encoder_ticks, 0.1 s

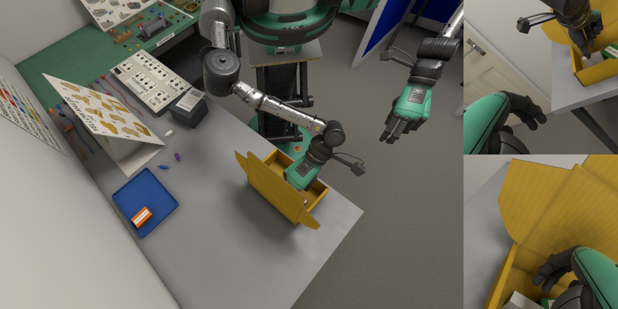R joints 89 6 -103 70 54 -92 129, 582 -22 870, 10 6 -99, 53 -85 0, 36, tips 15 21 124, 24 72 125, 6 72 126, -10 40 66, -22 39 60. L joints 36 90 -38 132 68 -40 23, 439 242 967, 13 -6 -99, -88 46 -15, 60, tips 15 -9 124, 24 -84 125, 6 -84 125, -10 -40 66, -22 -39 60. Torso joints 267. Base. Camera 810 -163 1559, -49 -9 -87, 3 99 -12
3064,2121,877,2841,2667,1004,3514,36,15,21,124,24,72,125,6,72,126,-10,40,66,-22,39,60,2457,3073,1610,3552,2818,1587,2312,60,15,-9,124,24,-84,125,6,-84,125,-10,-40,66,-22,-39,60,267,0,0,2048

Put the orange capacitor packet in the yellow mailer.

3093,2124,889,2855,2700,973,3459,36,15,21,124,23,72,125,6,72,126,-10,40,66,-21,39,59,2457,3074,1611,3552,2819,1587,2312,60,15,-10,124,24,-84,125,6,-84,125,-10,-40,66,-21,-39,59,266,0,0,2048
